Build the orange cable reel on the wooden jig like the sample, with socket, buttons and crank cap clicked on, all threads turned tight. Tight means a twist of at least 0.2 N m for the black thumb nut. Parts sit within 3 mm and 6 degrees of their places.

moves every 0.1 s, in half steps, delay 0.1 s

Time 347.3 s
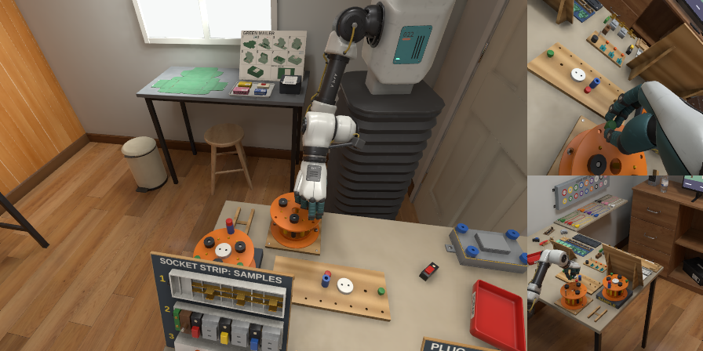C541 R529639371500600500480500402008t515536624i524559625m507558625r490543556l478542551e545629464

hold
hold
R501502502
R504508502
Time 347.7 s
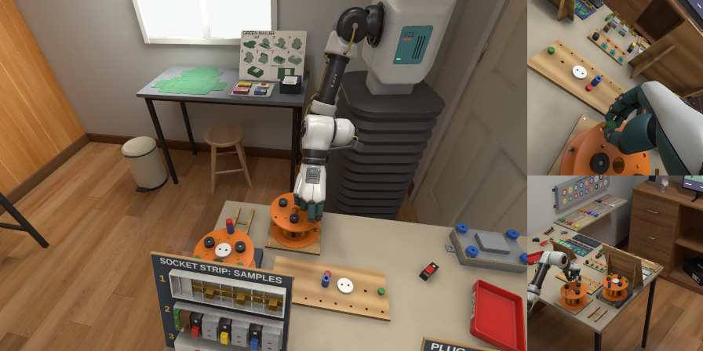C541 R529640371500600500480500402008t515536624i524559625m507558625r490543556l478542551e545629464

R504510502
R503510500
R501512502
R502510503
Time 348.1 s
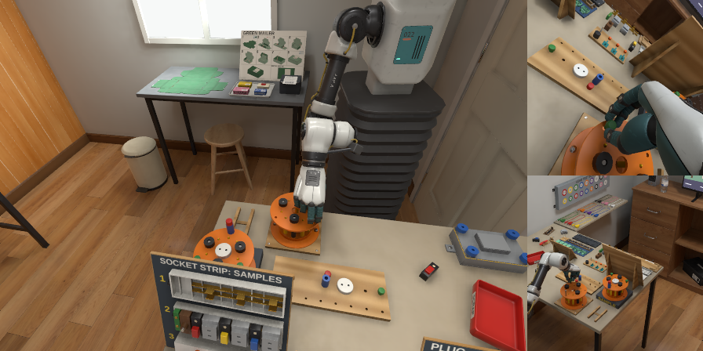C541 R529643371500600500480500402008t515536624i524559625m507558625r490543556l478542551e546630465

R501504502
hold
R503498500
hold
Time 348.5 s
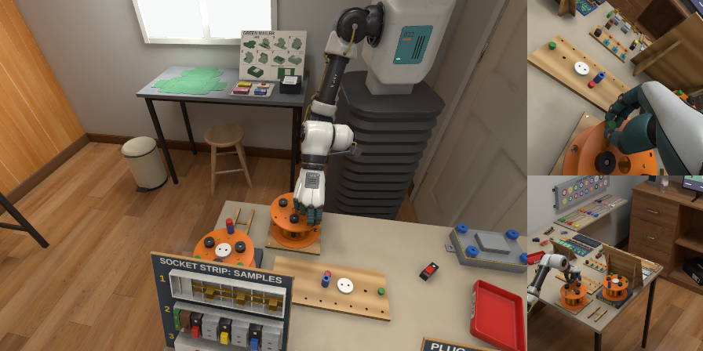C541 R529644371500600500480500402008t515536624i524559625m507558625r490543556l478542551e546630466

hold
hold
R501496502t501505499i499497499m500497499
R503494500t500501500i500499500m500499500
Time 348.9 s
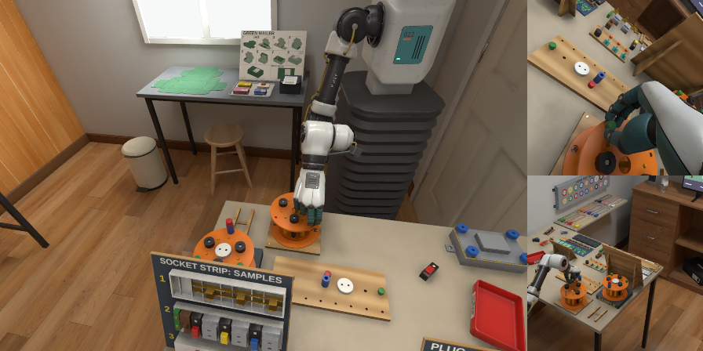C541 R529644371500600500480500402008t516536624i524559625m507558625r490543556l478542551e546630466

R503488500t500498500i500502500m500502500
R503482500t500496500i500504500m500504500
R501480494t500493500i500508500m500508500r500499502l500499501
R499482486m500507500r500497503l500498504
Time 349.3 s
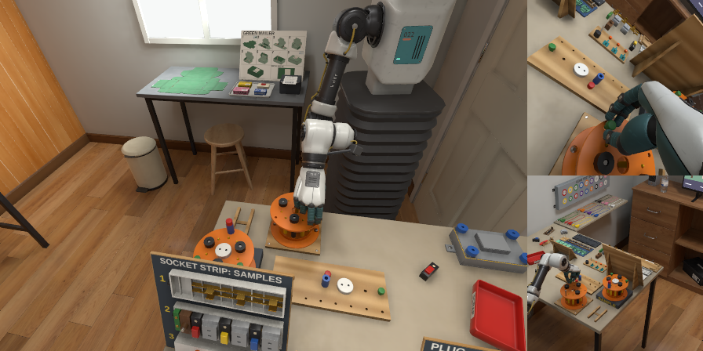C541 R529642371500600500480500402015t516533625i524563625m507562626r490543556l478542551e546629464

R497488477i499502500m500504500r500499505l500499503
R497494472r500499503l501499505
R498502481m500499500r500500502
R500506493r500500502l501499504
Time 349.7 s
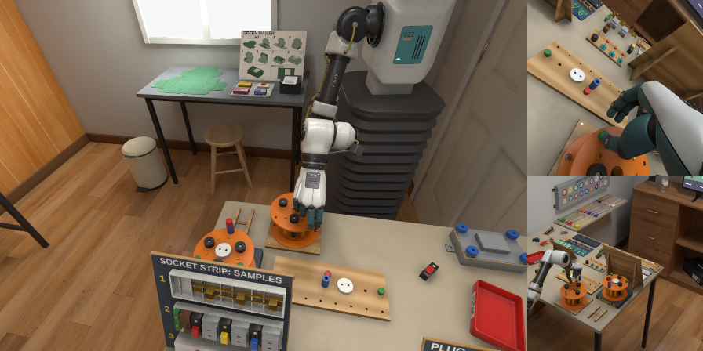C541 R528641366500600500480500402024t516528625i524566626m507567626r490541561l478540556e546628459

R501510502r500500502l500500502
R502516503t499500500r500500502l500500502
R502524503r500500502
R501528502r500500502
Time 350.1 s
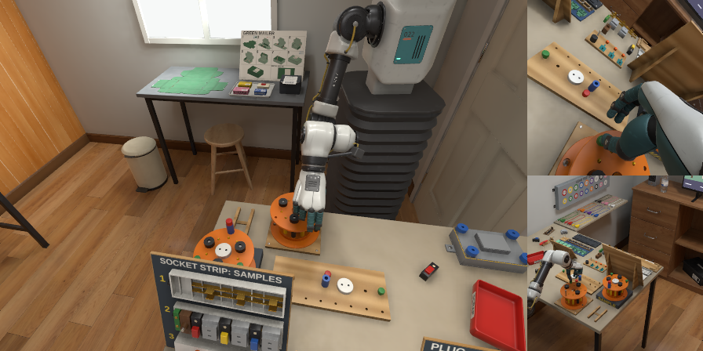C541 R528641366500600500480500402024t516528624i523566626m507566626r490541563l478539559e547628459

R500534503t499499500r500500502
R501540502
R501542502r500499501
R501542502
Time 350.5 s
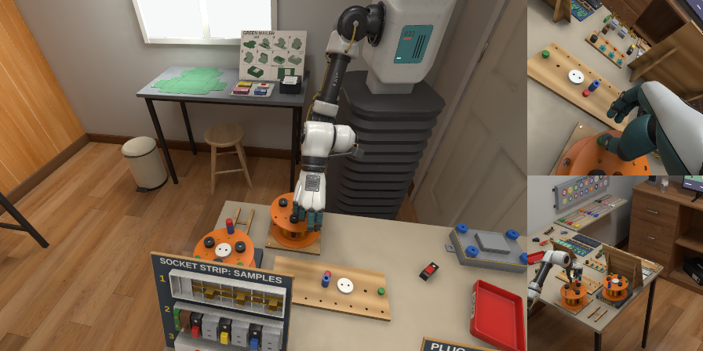C541 R528641366500600499480499402024t515527623i523566626m507566626r490541566l479539560e546628459

hold
hold
R500528503t498500502
R500514503
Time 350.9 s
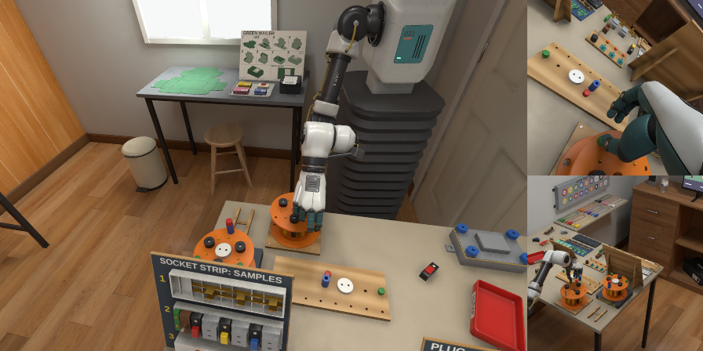C541 R528642366500600500480500402024t515527623i523566626m507566626r490540566l479539560e546627459

R501502502t498499502
R502492506
R506492518
R509492528t499499500
